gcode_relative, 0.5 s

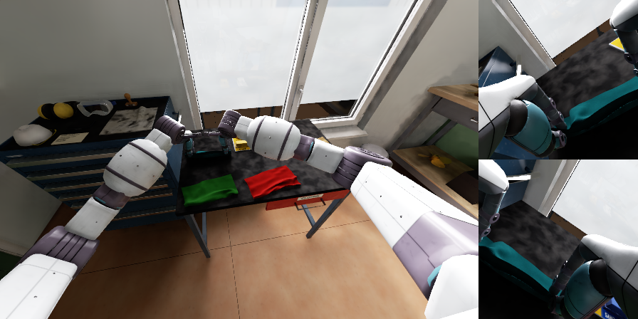R 847 -51 866, 0 0 -100, 100 1 0, 0, tips 21 39 153, 29 59 154, 6 59 153. L 849 132 864, 0 1 -100, -100 0 0, 2, tips 21 -48 153, 30 -67 155, 6 -74 153. Base. Head -10 45. Camera 204 -14 1427, 70 -12 -71, -17 -99 0

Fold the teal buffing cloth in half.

T1 G91 G1 X-31.0 Y-0.3 Z-22.3
T2 G91 G1 X-33.3 Y-0.5 Z-21.8 A0.0 B0.0 C0.0 S0.0
